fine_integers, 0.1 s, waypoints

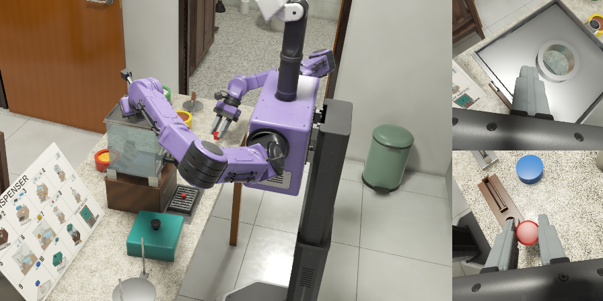R 321 -284 84, 26 59 -77, 91 -41 0, 28. L 501 122 373, 46 -53 -71, -75 -66 0, 0. Base. Camera -56 1389 1206, 16 -80 -57, -97 -23 5
32122,-28372,8430,-22232,-14348,-8092,2774,50138,12189,37299,24030,-10927,9956,0,0,0,0

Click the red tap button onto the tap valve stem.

34155,-25492,10616,-21700,-14921,-7925,0,50217,12236,37300,24058,-10940,9965,0,3,0,1
